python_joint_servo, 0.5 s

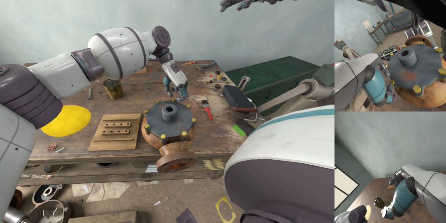R joints 33 137 -50 88 -134 -66 -34, 547 -679 507, 31 87 -38, 94 -34 -2, 84, tips 21 6 153, 30 110 155, 6 110 155. L joints 117 -10 -88 73 127 -89 -86, 507 -339 191, -4 1 -100, 98 19 -3, 14, tips 24 -34 134, 26 -83 135, 9 -54 93. Torso joints 425. Base. Head -38 48. Camera 202 -49 556, 52 -42 -74, -62 -78 0
right.servo_j([0.582, 2.396, -0.875, 1.534, -2.332, -1.156, -0.590])
right.gripper.move(0.084)
right.move_thumb(0.021, 0.006, 0.153)
right.move_index(0.030, 0.110, 0.155)
right.move_middle(0.006, 0.110, 0.155)
left.servo_j([2.046, -0.174, -1.543, 1.268, 2.223, -1.561, -1.495])
left.gripper.move(0.014)
left.move_thumb(0.024, -0.034, 0.134)
left.move_index(0.026, -0.083, 0.135)
left.move_middle(0.009, -0.054, 0.093)
torso.move(0.425)
base.move(0.000, 0.000, 0.000)
head.move(-0.670, 0.837)

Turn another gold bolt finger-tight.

right.servo_j([0.580, 2.394, -0.874, 1.535, -2.333, -1.154, -0.592])
right.move_middle(0.005, 0.111, 0.155)
left.servo_j([2.086, 0.005, -1.565, 1.487, 2.180, -1.216, -1.064])
left.move_middle(0.009, -0.054, 0.092)
torso.move(0.427)
